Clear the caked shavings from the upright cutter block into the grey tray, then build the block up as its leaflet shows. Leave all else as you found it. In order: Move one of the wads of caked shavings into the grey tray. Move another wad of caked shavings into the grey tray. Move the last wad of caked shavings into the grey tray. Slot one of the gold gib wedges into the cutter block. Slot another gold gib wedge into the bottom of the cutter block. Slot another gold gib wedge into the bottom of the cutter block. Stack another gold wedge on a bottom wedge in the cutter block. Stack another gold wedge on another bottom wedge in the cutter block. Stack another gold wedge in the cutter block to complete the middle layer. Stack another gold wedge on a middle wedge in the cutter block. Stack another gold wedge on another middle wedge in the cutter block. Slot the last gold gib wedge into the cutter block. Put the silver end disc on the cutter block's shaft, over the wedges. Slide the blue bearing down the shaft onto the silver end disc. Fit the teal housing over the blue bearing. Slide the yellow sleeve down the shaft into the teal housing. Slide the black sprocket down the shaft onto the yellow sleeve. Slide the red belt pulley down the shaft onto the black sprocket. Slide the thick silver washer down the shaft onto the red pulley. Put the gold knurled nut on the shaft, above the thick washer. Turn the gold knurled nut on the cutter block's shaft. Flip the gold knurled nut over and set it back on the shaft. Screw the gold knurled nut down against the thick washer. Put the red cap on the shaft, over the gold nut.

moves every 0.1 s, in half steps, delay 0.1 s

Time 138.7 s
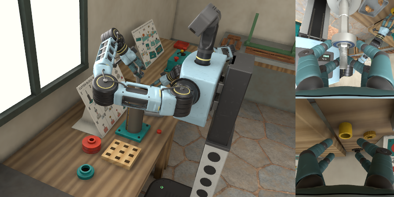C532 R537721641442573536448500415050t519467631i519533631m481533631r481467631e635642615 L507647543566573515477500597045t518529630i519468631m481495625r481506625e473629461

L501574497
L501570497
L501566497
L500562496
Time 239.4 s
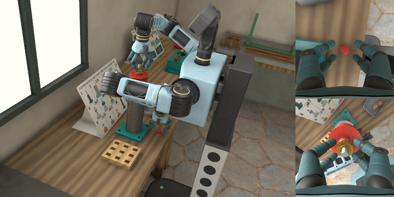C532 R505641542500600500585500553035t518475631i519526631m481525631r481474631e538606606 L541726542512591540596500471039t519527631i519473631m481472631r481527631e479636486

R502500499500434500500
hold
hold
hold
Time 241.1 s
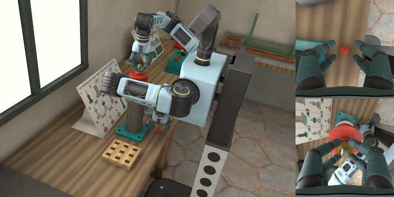C532 R505641542500600500597500478014t519485629i519515630m481514630r481484630e541602606 L541726542512591540596500471039t519527631i519473631m481472631r481527631e479636486

R502498499500646500500i500482492e522464495
R502498499500646500500
R502498499500646500500e523464492
R502498499500644500500
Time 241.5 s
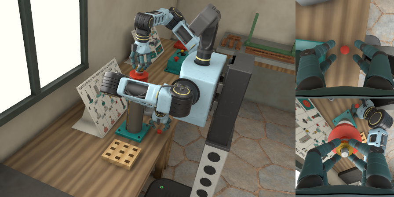C532 R505641542500600500552500415014t519485629i519515630m481514630r481485630e544597606 L541726542512591540596500471039t519527631i519473631m481472631r481527631e479636486

R502500499500644500500e524462490
R501500497500644500500
R502498499500646500500e526462485
R502498499500646500500
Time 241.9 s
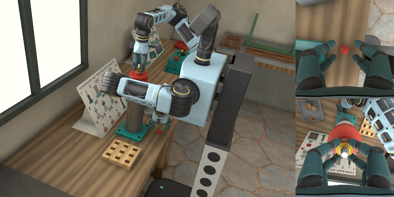C532 R505641542501600500476500403014t519485629i519515630m481514630r481485630e548591604 L541726542512591540596500471039t519527631i519473631m481472631r481527631e479636486

R502498499500646500500e529462481
R504498498500644500500
R504498498501644502500e529460477
R504498498501644502500
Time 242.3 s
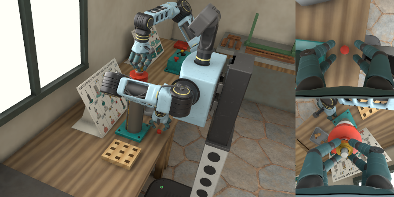C532 R505641542501600500414501450014t519485629i519515630m481514630r481485630e552585601 L541726542512591540596500471039t519527631i519473631m481472631r481527631e479636486

R502498499501646502500e531460472
R502498499500646500500e525470476
R502498499500646500500e516480482
R501498497500644500500e508492492
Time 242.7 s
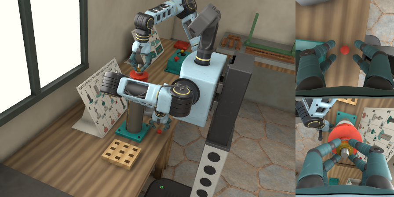C532 R505641542500600500404500527014t519485629i519515630m481514630r481485630e557579597 L541726542512591540596500471039t519527631i519473631m481472631r481527631e479636486

R501500497500644500500e502498499
R502500499500644500500e498502501
R501498497501646502500e501498497
R503498497501646502500e501498497
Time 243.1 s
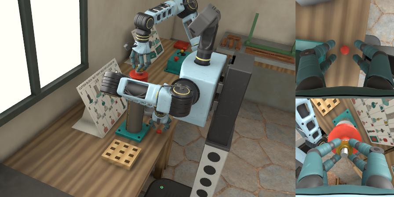C532 R505641542500600499451501587014t519485629i519515630m481514630r481485630e557578596 L541726542512591540596500471039t519527631i519473631m481472631r481527631e479636486

R501500497500642500500
R501500497500626500500t499510496i501482492m501481491r501519491
R501500497500602500500
R501498497500566500500
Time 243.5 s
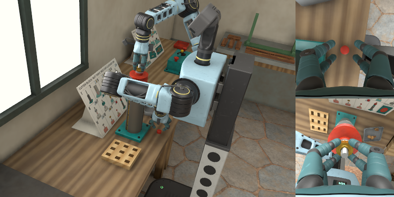C532 R505641542500600499524501597014t519485629i519515630m481514630r481485630e559577595 L541726542512591540596500471039t519527631i519473631m481472631r481527631e479636486

hold
R501498497500514500500i501482492m501481491r501519491
Ri501482492m501481491r501519491
Rt499508498i501485494m501484493r501516493
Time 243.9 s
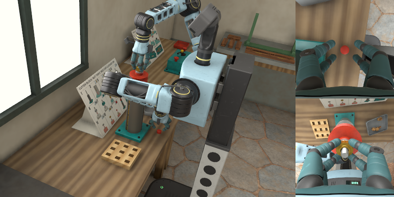C532 R505641542500600500544500590014t519485629i519515630m481514630r481485630e560575594 L541726542512591540596500471039t519527631i519473631m481472631r481527631e479636486

Rt499505499i501488496m501488495r501513495
Rt499504499i501491497m501490496r501510496
R501500497500494500500t500502499i500497499m500497499r500503499
R501500497500488500500t500499500i500501500m500501500r500499500
R502500499500480500500t500497500i500503500m500503500r500497500
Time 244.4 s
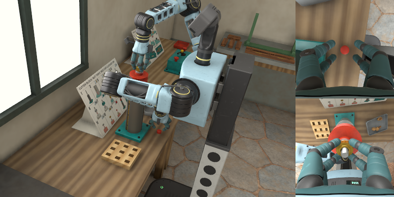C532 R505641542500600500544500590016t519484630i519516630m481515630r481484630e560575594 L541726542512591540596500471039t519527631i519473631m481472631r481527631e479636486

R502500499500472500500t500495500i500504500m500504500r500495500
R502500499500454500500t499492500i500508500m500509500r500492500
R502500499500432500500t499492501i500508501m500510501r500492501e485516515
R502500499500406500500t499495501i500505501r500495501
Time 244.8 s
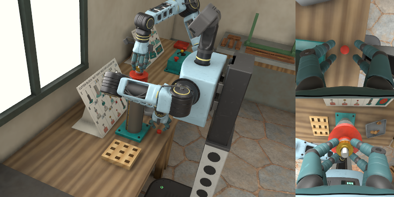C532 R505641542500600500531500595025t519479630i519521630m481519630r481479630e559577595 L541726542512591540596500471039t519527631i519473631m481472631r481527631e479636486

R502500499500386500500m500503501
R502500499500372500500e472534527
R502498499500366500500m500499500
R502498499500362500500
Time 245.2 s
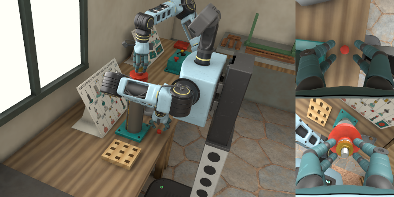C532 R505641542500600500475500597035t518474631i519526631m481526631r481474631e555581599 L541726542512591540596500471039t519527631i519473631m481472631r481527631e479636486

R501498497500362500500e473538522
R502500499500362500500
R502500499500364500500
R502500499500362500500e475536517
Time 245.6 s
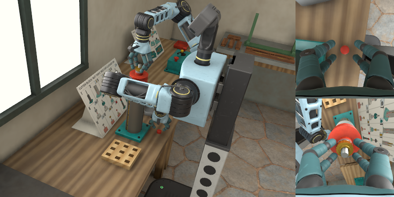C532 R505641542500600500415500553035t518474631i519526631m481526631r481474631e551587602 L541726542512591540596500471039t519527631i519473631m481472631r481527631e479636486

R501500497500362500500
R502500499500362500500
R502500499500362500500e476536510
R502500499500364500500
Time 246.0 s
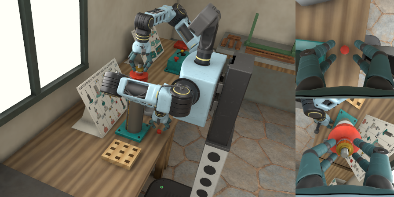C532 R505641542500600500402500480035t518474631i519526631m481526631r481474631e547593605 L541726542512591540596500471039t519527631i519473631m481472631r481527631e479636486

R502500499500364500500
R501500497500362500500e480532504
R501500497500366500500
R501500497500380500500
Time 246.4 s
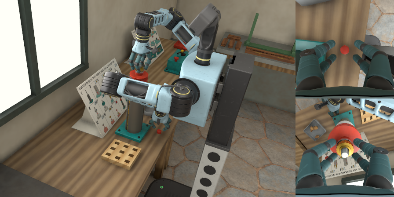C532 R505641542500600500442500419035t518474631i519526631m481526631r481474631e543598606 L541726542512591540596500471039t519527631i519473631m481472631r481527631e479636486

R502500499500404500500
R502500499502438499500
R502498499502466499500
hold
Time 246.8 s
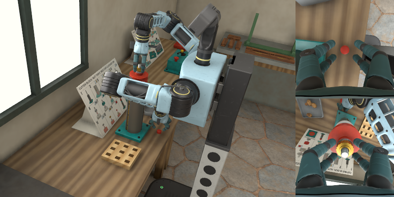C532 R505641542500600500496500400035t518474631i519526631m481526631r481474631e541602607 L541726542512591540596500471039t519527631i519473631m481472631r481527631e479636486

R503498497500496500500
hold
hold
R502500499500508500500t500506500i500494500m500493500r500506500
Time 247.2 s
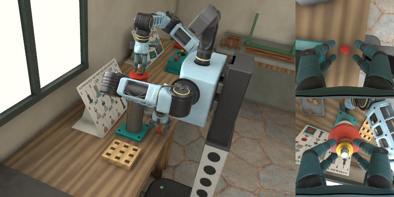C532 R505641541500600500501500400035t518474631i519526631m481526631r481474631e541603606 L541726542512591540596500471039t519527631i519473631m481472631r481527631e479636486

R502500499500518500500t500512500i500488500m500487500r500512500
R502500499500540500500t500512500i500488500r500512500e508486499
R502500499500562500500t500504500i500496500m500497500r500504500
R502500499500582500500t500506497i500490496m500489495r500509496
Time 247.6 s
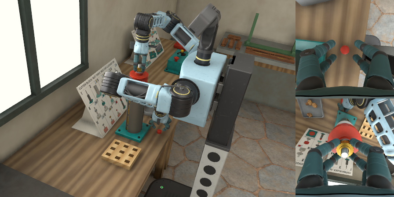C532 R505641542500600500489500401018t518483632i519517632m481517632r481483632e541602606 L541726542512591540596500471039t519527631i519473631m481472631r481527631e479636486

R502500499500592500500t500514493i500478489m500476488r500521489
R502500499500598500500t500522488i500468481m500466480r500532481e514476496
R502498499500598500500t500520490m500469482r500530483
R502498499500586500500i500470483
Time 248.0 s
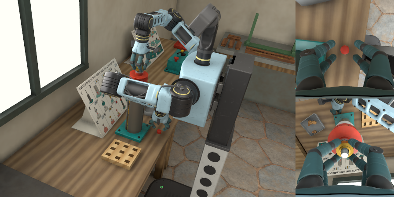C532 R505641542501600500443500418013t519486629i519515630m481515630r481485630e543599606 L541726542512591540596500471039t519527631i519473631m481472631r481527631e479636486

R501498497500574500500
R501498497500562500500t499518491
R502498499501558502500
R502498499501554502500e511482495
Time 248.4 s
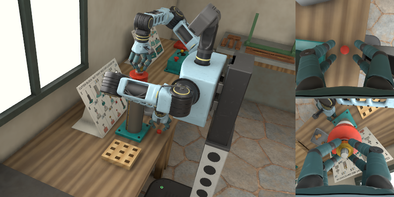C532 R505641542501600500415500448013t519486629i519515630m481514630r481485630e545596606 L541726542512591540596500471039t519527631i519473631m481472631r481527631e479636486

R503498497500554500500
R503498497500554500500
R502498499500554500500
R502498499500554500500
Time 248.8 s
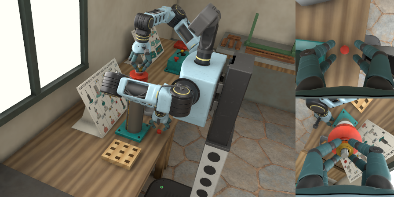C532 R505641542500600500403500476013t519486629i519515630m481514630r481485630e546593605 L541726542512591540596500471039t519527631i519473631m481472631r481527631e479636486

R502498499500554500500
R502498499500554500500e510484493
R501498497500554500500
R501498497500554500500
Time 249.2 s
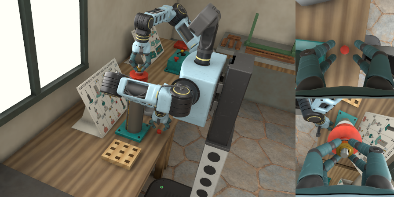C532 R505641542500600500400500505013t519486629i519515630m481514630r481485630e548591605 L541726542512591540596500471039t519527631i519473631m481472631r481527631e479636486

R501498497500554500500
R502500499501554502500
R502500499501554502500
R503498497500554500500e511482491
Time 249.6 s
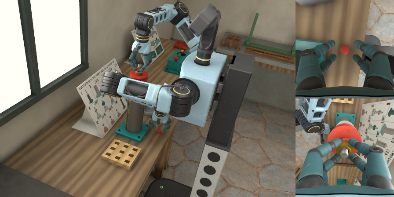C532 R505641542500600500406500535013t519486629i519515630m481514630r481485630e549589604 L541726542512591540596500471039t519527631i519473631m481472631r481527631e479636486

R501498497500554500500
R502498499500554500500
R502498499500554500500
R502498499500554500500
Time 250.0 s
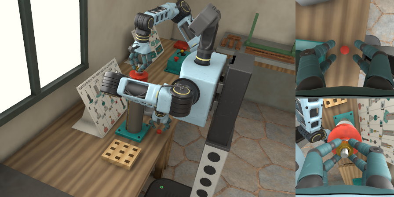C532 R505641542500600499421500561013t519486629i519515630m481514630r481485630e551586602 L541726542512591540596500471039t519527631i519473631m481472631r481527631e479636486

R501498497500554500500
R501498497500554500500e512484488
R501498497500554500500
R501498497500554500500
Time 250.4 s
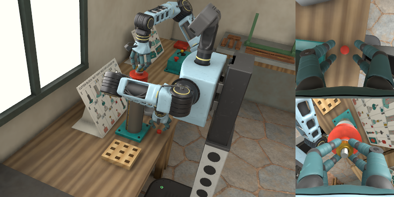C532 R505641542500600499442501582013t519486629i519515630m481514630r481485630e553584601 L541726542512591540596500471039t519527631i519473631m481472631r481527631e479636486

R502498499500554500500
R501498497500554500500
R501500497503554501500
R501498497503554501500
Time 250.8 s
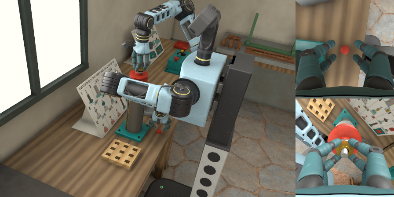C532 R505641542500600499469501595013t519486629i519515630m481514630r481485630e555582600 L541726542512591540596500471039t519527631i519473631m481472631r481527631e479636486

R502500499500554500500e513482486
R502498499500554500500t499517492i501470483m501470482r501529483
R501498497500554500500i501470483m501470482r501529483
R501498497500554500500i501470483m501470482r501529483
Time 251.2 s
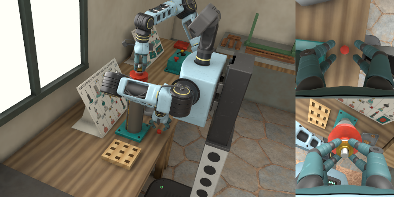C532 R505641542500600500498500600013t519486629i519515630m481514630r481485630e557579598 L541726542512591540596500471039t519527631i519473631m481472631r481527631e479636486

R501498497500554500500i501470483m501470482r501529483
R501498497500554500500i501470483m501470482r501529483
R502498499500552500500i501470483m501470482r501529483
R502498499500538500500i501470482m501470482r501529483
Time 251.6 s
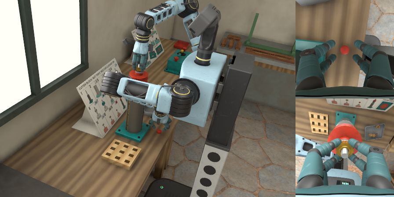C532 R505641542500600499528500596013t519486629i519515630m481514630r481485630e558577596 L541726542512591540596500471039t519527631i519473631m481472631r481527631e479636486

Ri501470483m501470482r501529483
Ri502470482m502470482r502529483
Rt499512495i502478488m502477488r502522489
Rt499511496i502479490m502479490r502520491
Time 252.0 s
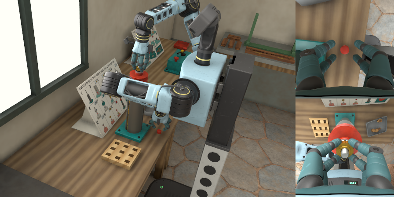C532 R505641542500600499540501592013t519486629i519515630m481514630r481485630e559576595 L541726542512591540596500471039t519527631i519473631m481472631r481527631e479636486

Ri502479490m502479489r502520490
Rt499508497i501484493m501484493r501516493
R501500497501494502500t500503499i501495498m501494498r501506498
R501500497501488502500t500499500i500501500m500501500r500499500
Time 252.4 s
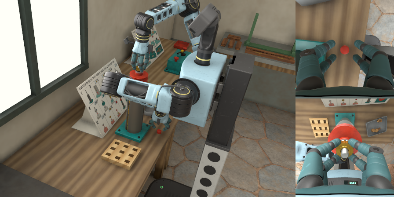C532 R505641542500600499540500592014t519485630i519515630m481515630r481485630e559576595 L541726542512591540596500471039t519527631i519473631m481472631r481527631e479636486

R501500497500482500500t500497500i500503500m500503500r500497500e497500499
R502498499500472500500t500496500i500504500m500505500r500496500
R502498499500454500500t500492500i500508500m500509500r500492500
R504498498500432500500t500492500i500509500m500510500r500491500
